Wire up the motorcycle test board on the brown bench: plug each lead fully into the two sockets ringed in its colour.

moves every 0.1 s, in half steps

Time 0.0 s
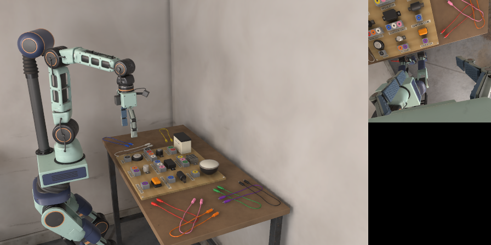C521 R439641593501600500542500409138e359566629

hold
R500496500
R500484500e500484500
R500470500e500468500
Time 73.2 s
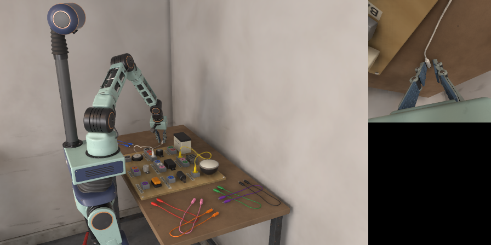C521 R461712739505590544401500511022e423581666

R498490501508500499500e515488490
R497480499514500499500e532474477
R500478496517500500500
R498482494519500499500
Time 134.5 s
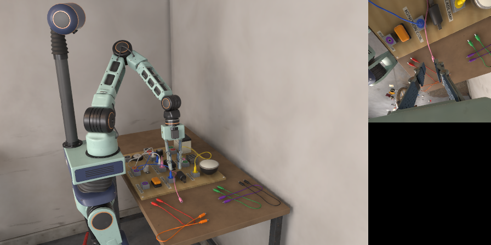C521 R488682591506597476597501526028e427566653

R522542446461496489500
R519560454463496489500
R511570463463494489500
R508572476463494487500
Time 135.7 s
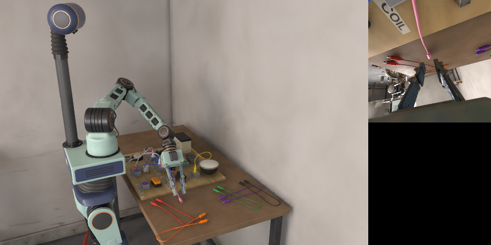C521 R492707581522571434595500532028e419616678

hold
R501504502500500500494
R503510501
R503516503
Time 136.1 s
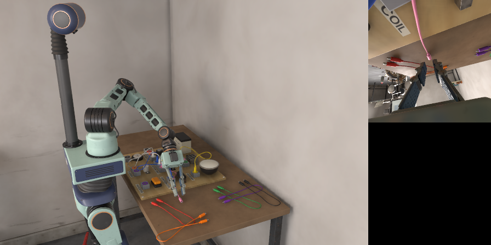C521 R492709581522571433595500532022e419617678

R503522503
R503524503
R500520500
R500514500
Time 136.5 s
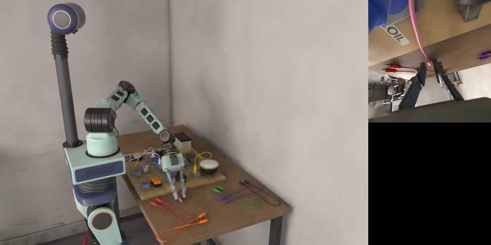C521 R493714581522571433595500532022e420620678

R501508502502500499500
R501506502
R500502500
hold
R500502500500500500490
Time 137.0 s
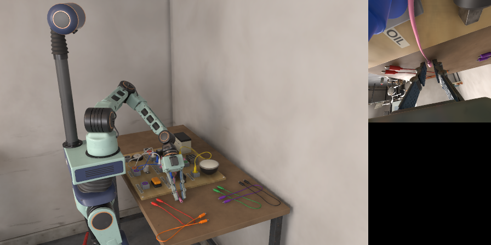C521 R493714581522572434595500532022e421620678

R500502500500500500490
R500502500500500500490
R499500498500500500488
hold
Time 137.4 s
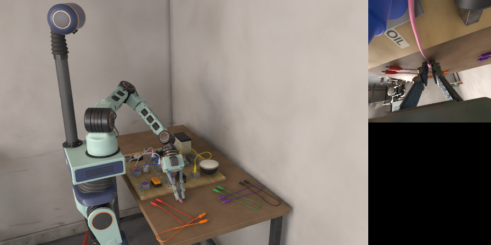C521 R493714581523572434595499532011e421620678

hold
hold
hold
R500488500
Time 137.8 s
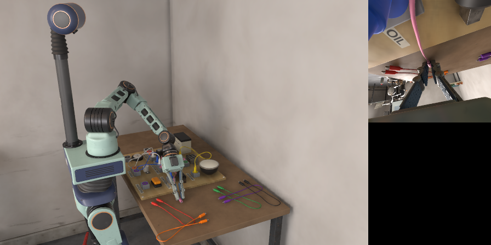C521 R493714581522572434595500532010e421620678

R503472501501500502500
R502448499505496502500
R502428499512492504500
R500414504520488507500
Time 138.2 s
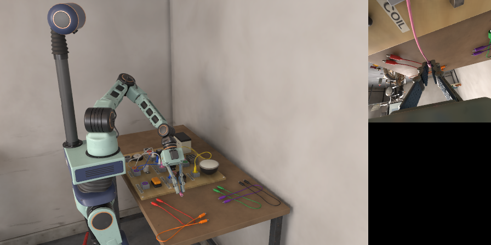C521 R493704581523575438594500535010e422606676

R501410513526484511500
R502412532529482514500
R503414551529482514500
R503424568527482515500
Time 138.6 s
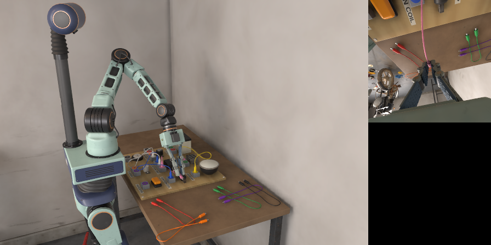C521 R493684588522589459588499547010e420574662

R504436578526480518500e466434451
R507452583527480520500e483442451
R504472582527482520500e504454455
R506486586527480520500
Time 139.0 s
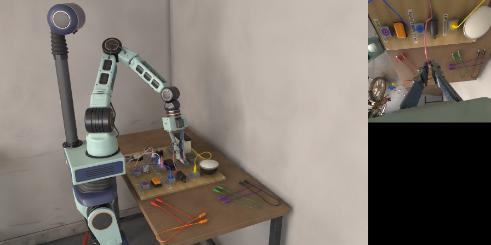C521 R494673605514597481581500559010e416562651

R506496586527480520500
R507500585526482522500
R506502588527482524500
R506504586527480524500
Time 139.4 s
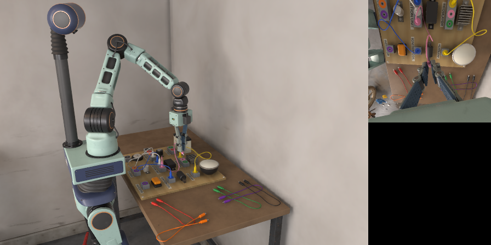C521 R495673623499600500572500570010e424558646

R506502586524480523500
R506502588523482525500
R504506588524482527500
R506514588524482527500
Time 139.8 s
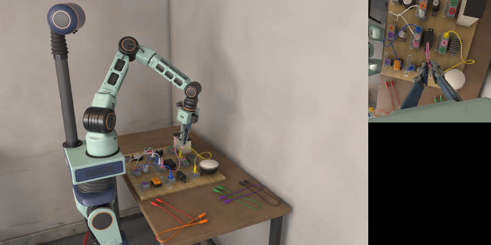C521 R496673642479597515560500580010e437561645

R505524584521482526500
R504542576519482527500
R504560565517482528500
R505572552518482530500
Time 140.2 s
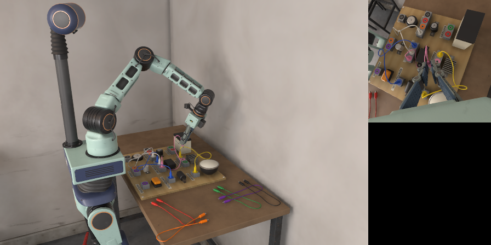C521 R498682659457587523548500588010e453575648

R504576537516482530500
R504568520515484527500
R502554510511488524500
R501536502508492514500
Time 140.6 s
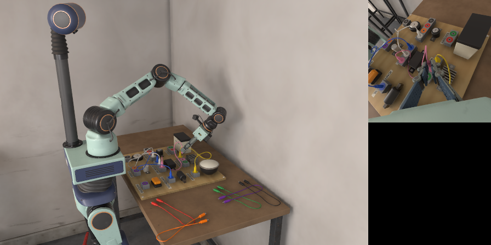C521 R499695664437574525536500593010e470595647

R500522500505496507500
hold
hold
hold
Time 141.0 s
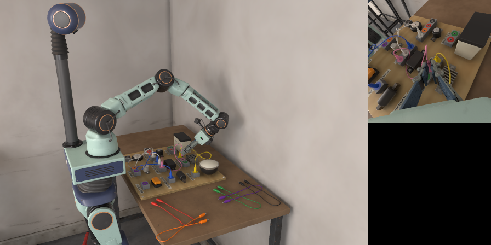C521 R499698664434571525535499594010e473598646

R502506499498500501500
R502510499499500503500
R502512499
R502512499
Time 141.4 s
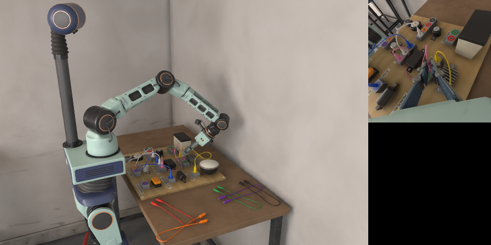C521 R499700664433570525535500594010e474600646

R500512500
R500512500
R500516500
R500520500
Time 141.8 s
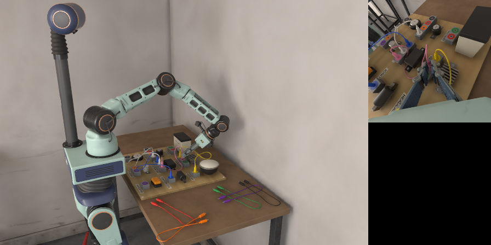C521 R499702664433570525535500594010e474602646

R500522500
R500524500
hold
R499518498
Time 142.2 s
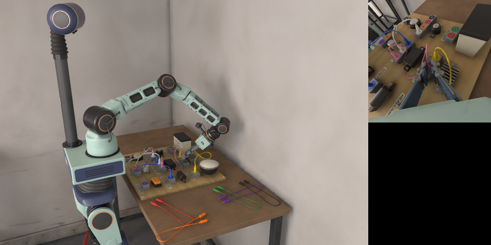C521 R499704664433569525534499594010e475604646

hold
hold
R500506500
R500500500
R500498500
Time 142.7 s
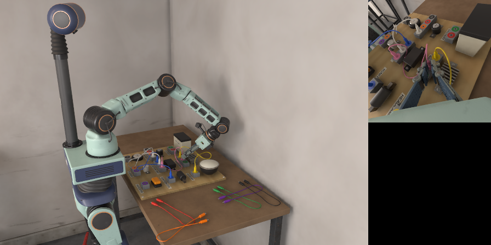C521 R499704664433570525535500594010e475604646

hold
hold
R500498500500500500511
hold
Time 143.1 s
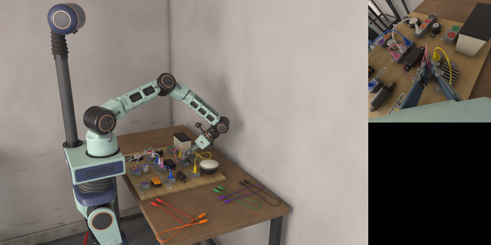C521 R499704664434570525535500594013e475603646

hold
hold
R502498499
R506492498
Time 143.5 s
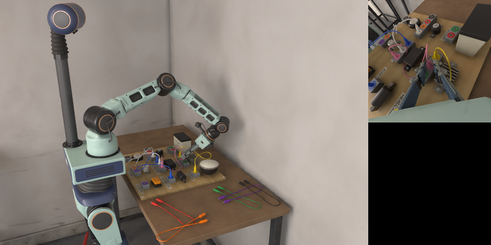C521 R499703664433570525535500594022e475603646

R511476496
R515450494e495480498
R515430494499496496500e485462499
R512422493496492489500e471444503
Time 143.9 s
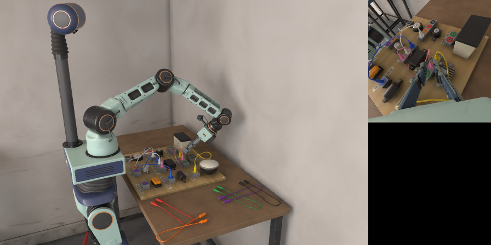C521 R502692663435572523533500594022e473598645

R511432483495488481506
R508450467492482473500
R509470445490478469500
R510486425492478469500
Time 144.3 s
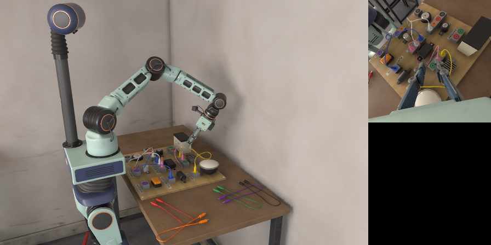C521 R504682654449586511520500598028e463584647

R512494409494478468500
R511496406494478468500
R512496403496478467500
R512496403498478468500
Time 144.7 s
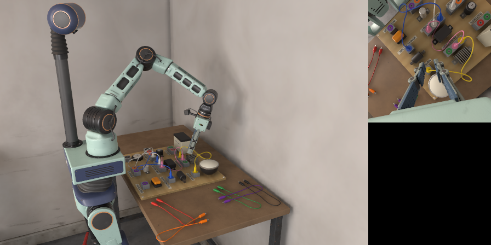C521 R507681633471596502504499600028e454572645

R511496401498478468500
R510496399498478467500
R510498399500478466500
R510498399502478467500
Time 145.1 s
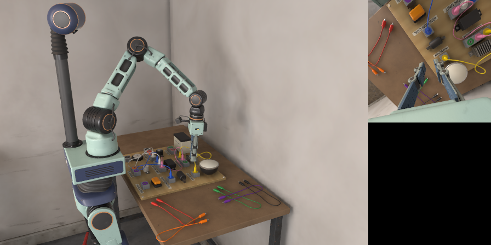C521 R509680611495600500488499599028e447559636

R512498399505480468500
R511498401505480468500
R509498402505480468500
R509498402507480469500e504464393
